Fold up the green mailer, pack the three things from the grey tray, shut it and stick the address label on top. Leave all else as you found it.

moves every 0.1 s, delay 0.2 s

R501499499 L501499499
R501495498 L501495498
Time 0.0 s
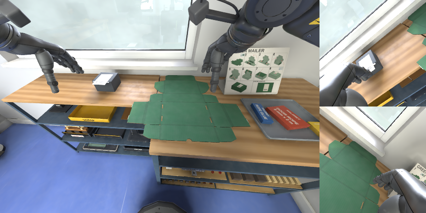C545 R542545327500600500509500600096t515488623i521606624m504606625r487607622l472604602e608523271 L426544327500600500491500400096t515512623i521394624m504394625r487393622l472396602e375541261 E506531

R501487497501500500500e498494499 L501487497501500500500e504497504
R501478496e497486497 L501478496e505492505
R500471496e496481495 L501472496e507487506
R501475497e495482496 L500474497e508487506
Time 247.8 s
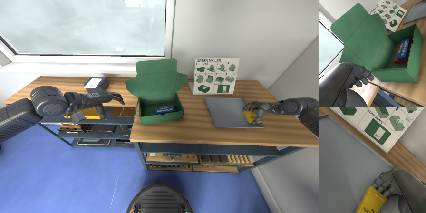C547 R635624346500600500501500600072t516502624i521589625m504588625r487586622l474585610e636572244 L449594332516597520438526426083t515503624i521405625m504404625r487403622l473403606e369564251 E500542

Ri500487500m500494500r501497500l499502499
Rl499502499
Rl499502499
Rr500497500l499503498
hold
R499490499
R499475499
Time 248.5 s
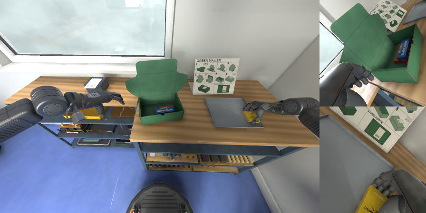C547 R635624346500600500501500600070t516505625i521590625m504589625r488588622l473583611e636572244 L449594332516597520438526426083t515503624i521405625m504404625r487403622l473403606e369564251 E500542

R492462501e503487502
R477460504500499500500
R462467507
R451478510500498500500
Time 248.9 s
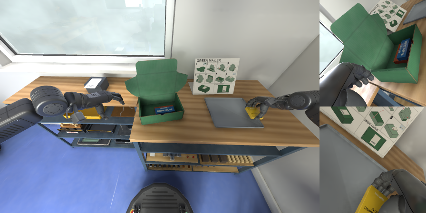C547 R631611347500600500501500600070t516505625i521590625m504589625r487588622l473583611e637568245 L449594331516597520438526426083t515503624i521405625m504404625r487403622l473403606e369564251 E500542

R446486510499497500500
R444490510500497500500
R444490511500497500500
R444491510500497500500
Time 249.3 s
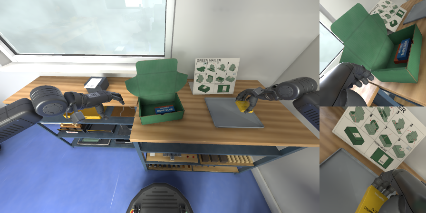C547 R611605351500600500498500600070t516505625i521590625m504589625r487588622l473583611e634573253 L449594331516597520438526425083t515503624i521405625m504404625r487403622l473403606e369563251 E500542

R444490510
R444491509500498500500
R444491508500497501500
R444493507500497500500
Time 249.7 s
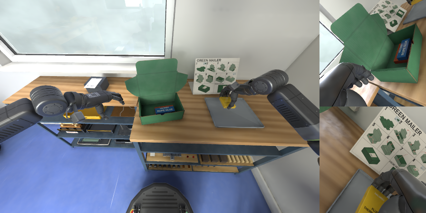C547 R588601355500600500495500600070t516505625i521590625m504589625r487588622l473583611e626578266 L449594331516597520438526425083t515503624i521405625m504404625r487403622l473403606e369563251 E500542

R443493505500497500500e474505531
R443494503e473503530
R444494501500498500500
R443496499500498500500t499519499m501496499l499503498
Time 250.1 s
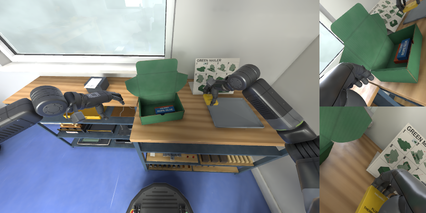C547 R564599358500600500491500600070t516505625i521590625m504589625r487588622l473583611e615581279 L449594331516597520438526425083t515503624i521405625m504404625r487403622l473403606e369564251 E500542

R443496498501498500500
R444497496501498500500
R444497494500498501500
R444498493500498501500
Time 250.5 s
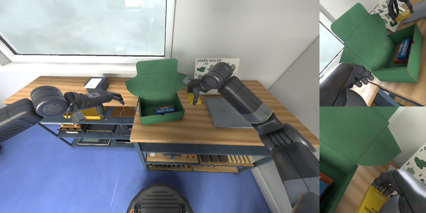C547 R541598357500600500488500599070t515505625i521590625m505590625r487588622l473583611e602583290 L449594331516597520438526425083t515503624i521405625m504404625r487403622l473403606e370564251 E500542

R444499493500498500500
R444499493e460498519
R444498492500498500500e458496517
R445499492e458494514
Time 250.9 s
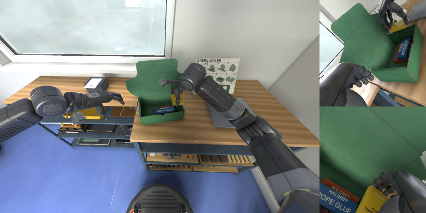C547 R517598355500600500486500599070t515505625i521590625m505590625r487588622l473583611e585583298 L449594331516597520438526425083t515503624i521405625m504404625r487403622l473403606e370563251 E500542

R446498492501498500500e462486514
R447499492e463485512
R455499494500499501500
R464499495500499501500t501519499i499489500l499504498
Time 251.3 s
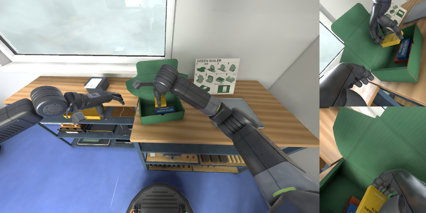C547 R495598352501600500483500599070t515505625i521590625m505590625r487588622l473583611e569579304 L449594331516597520438526425083t515503624i521405625m504404625r487403622l473403606e370564251 E500542

R478498496
R490498497
hold
hold
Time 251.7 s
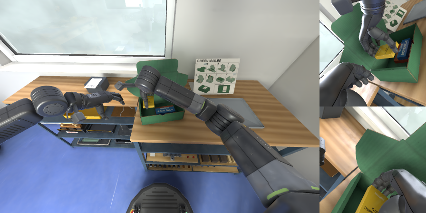C547 R484598350500600500483500598070t515505625i521590625m505589625r487588622l473583611e560578305 L449594331516597520438526425083t515503624i521405625m504404625r487403622l473403606e370564251 E500542

hold
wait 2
R502498499
R503498499
hold
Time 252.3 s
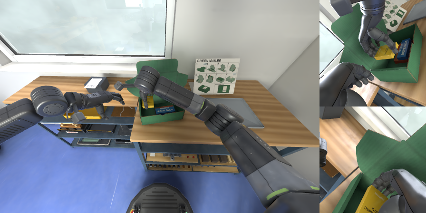C547 R484598350500600500483500598070t515505625i521590625m505589625r487588622l473583611e560578305 L449594331516597520438526426083t515503624i521405625m504404625r487403622l473403606e370564251 E500542

hold
hold
R501519499
R501540499
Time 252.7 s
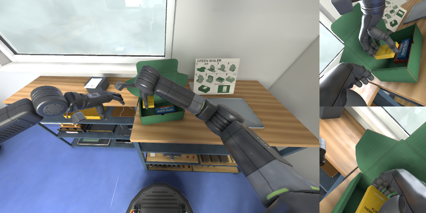C547 R484598350500600500483500598070t515505625i521590625m505589625r487588622l473583611e560578305 L449594331516597520438526426083t515503624i521405625m504404625r487403622l473403606e370564251 E500542

R501551499
R501547499500500500500e505521491
R501539498
R501529499
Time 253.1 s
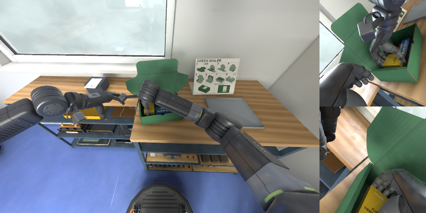C547 R484616350500600500483500598070t515505625i521590625m505590625r487588622l473584611e562587301 L449594331516597520438526425083t515503624i521405625m504404625r487403622l473403606e370564251 E500542

R501515499
hold
hold
Rt501514500i500491500m499497500r500498500l500499500
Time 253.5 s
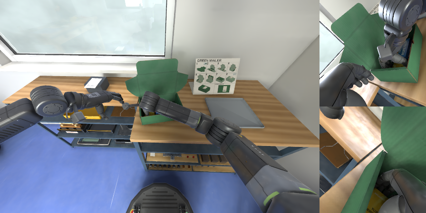C547 R484624350500600500482500598070t515505625i521590625m505590625r487588622l473584611e563590300 L449594331516597520438526426083t515503624i521405625m504404625r487403622l473403606e370564251 E500542

Rt500505500i500497500m500499500r500499500l500501500
Rt500499500i500501500m500501500r500501500l500501500
Rt500499500i500501500m501501500l499504499
Rt500498500i500502500m500502500r500502500l500503499
Rt500498500i500502500m500503500r500503500l500504499
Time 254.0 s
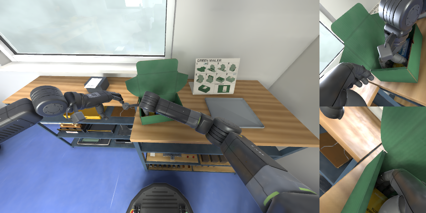C547 R484624350500600500482500598074t516503624i521592625m505591625r487589622l473583611e563590300 L449594331516597520438526425083t515503624i521405625m504404625r487403622l473403606e370564251 E500542

Rt500494500i500506500m500506500r500508500l499509497
Ri500505500l500508498
Ri500503500l500508497
Rl499508497
R501497499l499507497
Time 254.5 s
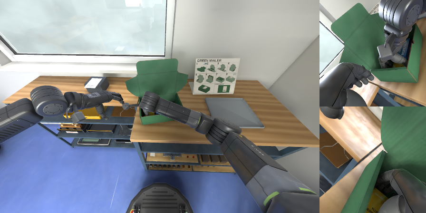C547 R484624350500600500483500598085t516497624i521597625m504596625r487597622l473590609e563590299 L449594331516597520438526426083t515503624i521405625m504404625r487403622l473403606e370564251 E500542

R501484499
R501467499
R500453499
R500451499e495475511
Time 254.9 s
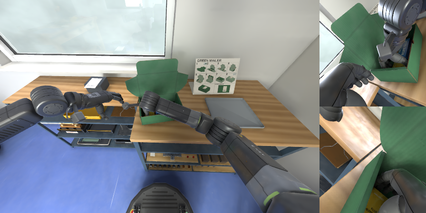C547 R485620350500600500483500598086t515496624i521597625m505597625r487597622l472597606e563588301 L449594331516597520438526426083t515503624i521405625m504404625r487403622l473403606e370563251 E500542

R500466499
R501486499
hold
hold
